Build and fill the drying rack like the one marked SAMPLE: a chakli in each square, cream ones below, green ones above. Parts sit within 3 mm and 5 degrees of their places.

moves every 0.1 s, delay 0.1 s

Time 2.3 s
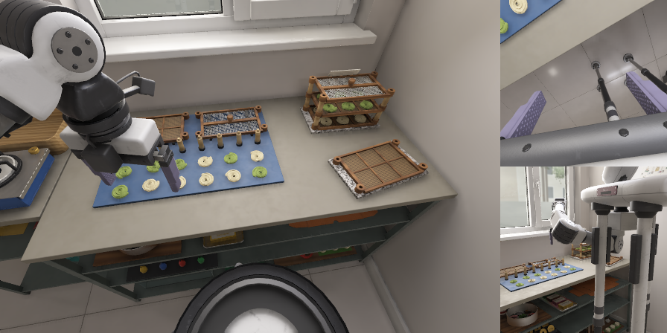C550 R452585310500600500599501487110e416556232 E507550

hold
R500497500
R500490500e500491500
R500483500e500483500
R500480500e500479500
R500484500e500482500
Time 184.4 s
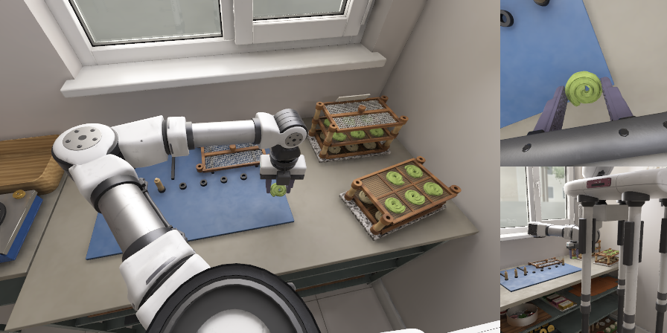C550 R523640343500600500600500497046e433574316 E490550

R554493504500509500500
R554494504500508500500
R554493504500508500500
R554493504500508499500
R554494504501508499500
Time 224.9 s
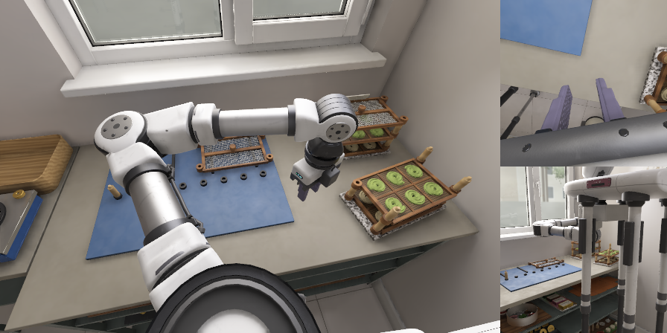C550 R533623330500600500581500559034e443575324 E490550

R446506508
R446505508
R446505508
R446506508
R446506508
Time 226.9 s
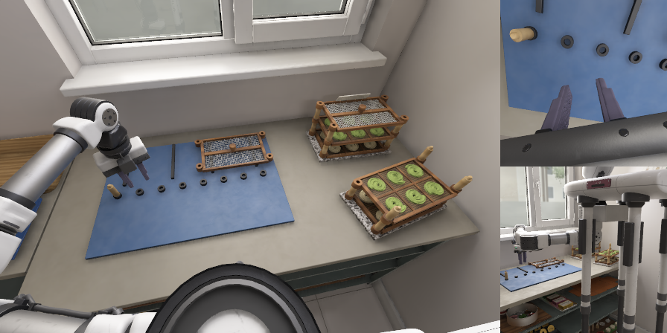C550 R417635348500600500581500559034e406582258 E490550

R450509508
R455512507
R468514506
R481514504
R493509502
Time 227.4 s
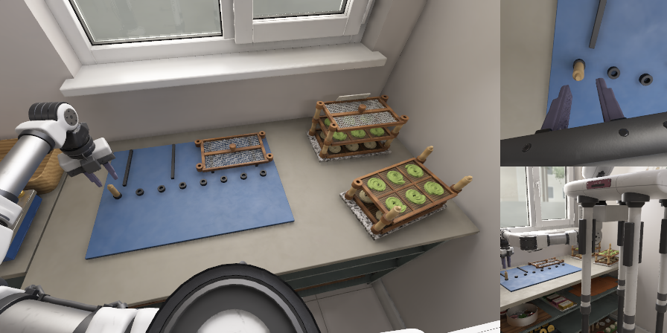C550 R392640352500600500581500559034e406583262 E490550

hold
hold
R500499500
hold
R500500500
R501505500
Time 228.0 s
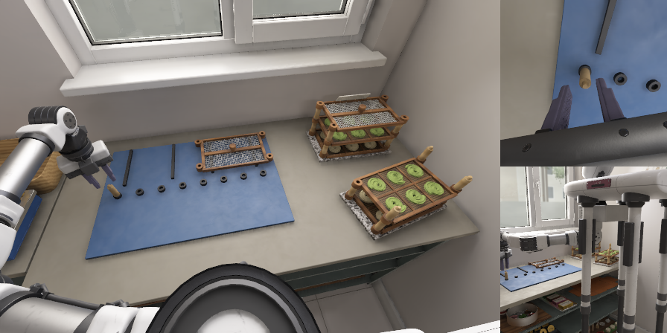C550 R390642353500600500581500559034e406584263 E490550

R502512499
R502520499e501514498
R501525499
R501525500
R500520500
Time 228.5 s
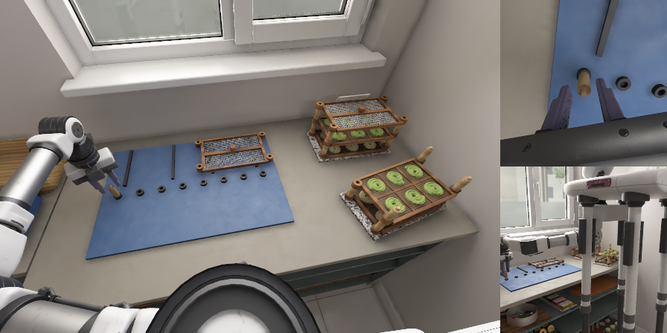C550 R391650352500600500581500559034e406590263 E490550

R500512500
R500505500
hold
hold
R500500500500500500478
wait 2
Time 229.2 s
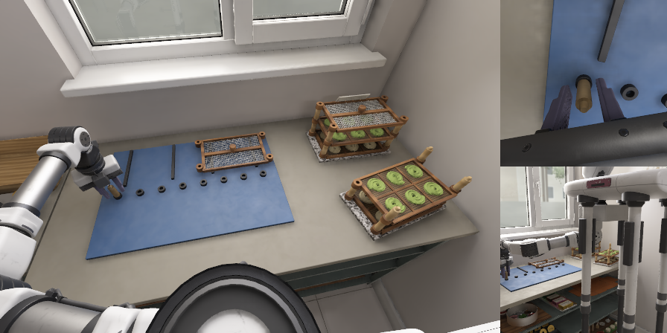C550 R391656353500600500581500559034e407592263 E490550

hold
hold
hold
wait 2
R500490500
R502481500
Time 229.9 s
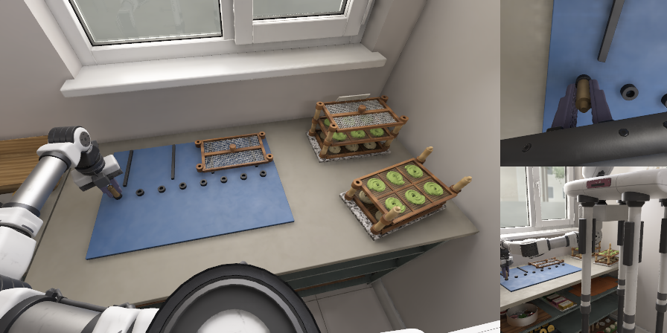C550 R391656353500600500581500559017e407592263 E490550

R510480500500501500500
R520485500
R535489500500502499500
R548491499500502499500
R554492499500502500500
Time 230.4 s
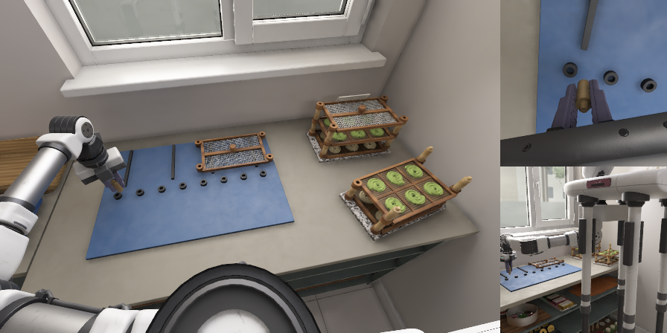C550 R399648353500600500582500557017e406588261 E490550

R556493499500502500500e501503504
R557494500499502499500e501503507
R557495500499502499500e501501510
R557495500500503499500
R557494500500503500500
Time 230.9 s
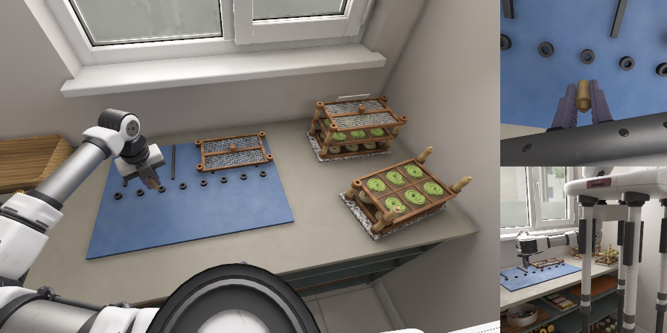C550 R429644352500600500584500554017e406588263 E490550

R556494500500502500500
R556494500500502499500
R556494500500502499500e508501529
R556494499500502500500e510503532
R556495499500502500500e513500536
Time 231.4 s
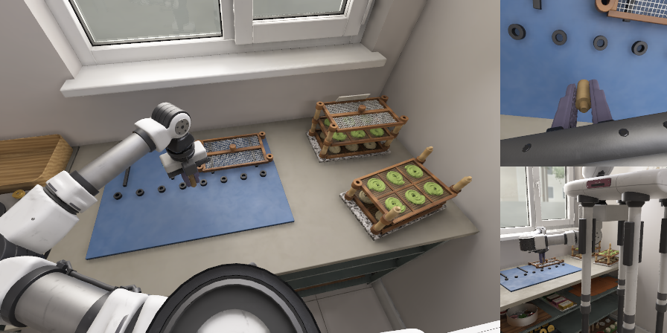C550 R460641352500600500586500551017e409587276 E490550

R556494500500503499500
R557494500
R557494500500502500500
R556494500500502500500
R556494500500503499500e529499542
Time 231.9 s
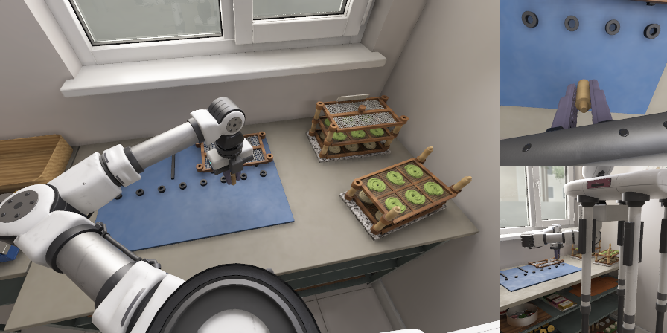C550 R490638351500600500588500547017e418585296 E490550

R556494499e532500541
R556495499500502500500e536499541
R556494500500502500500e538496539
R556494500500503500500
R556494500
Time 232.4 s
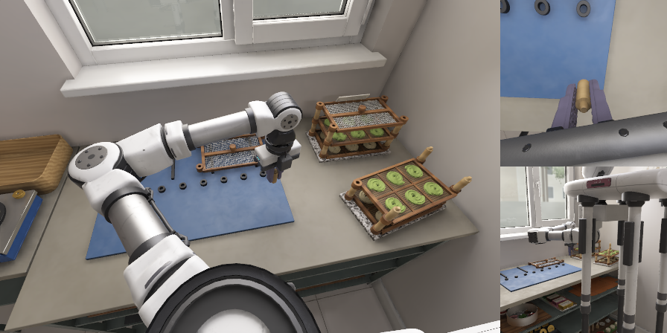C550 R517635350500600500590500544017e435584318 E490550

R556494500500502499500
R556495500500502499500
R556494500500502500500
R557494500500502500500
R556494500500503499500e553499518
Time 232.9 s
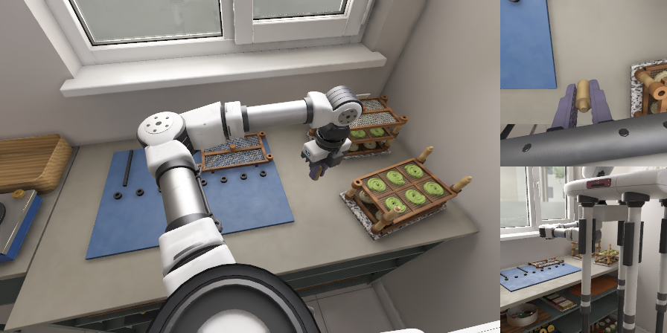C550 R551631350500600500592501540017e461580334 E490550

R553495500
R549496500501502500500
R538496500501502500500
R526497500
R512498500
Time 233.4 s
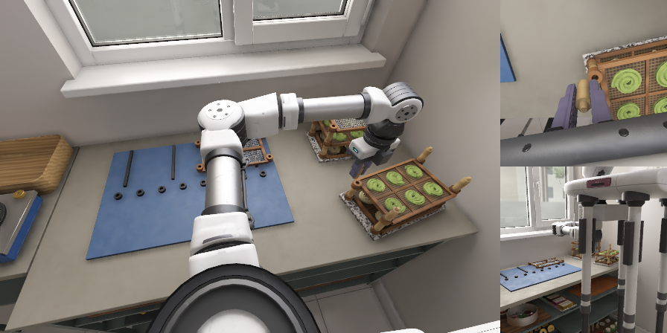C550 R577629349499600500593501536017e487579341 E490550

hold
hold
hold
hold
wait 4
R499509500
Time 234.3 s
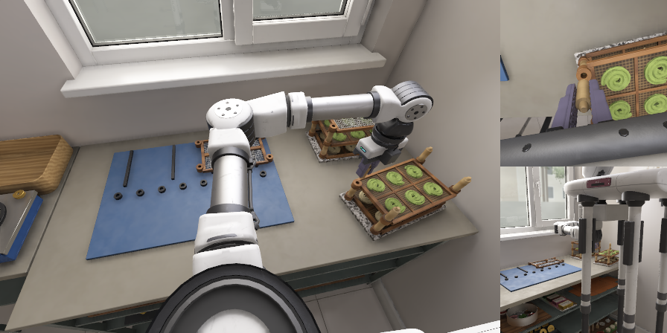C550 R580629349500600500593500536017e490579341 E490550

R499516500
R500517500
R501513500
R500510500
R500508500
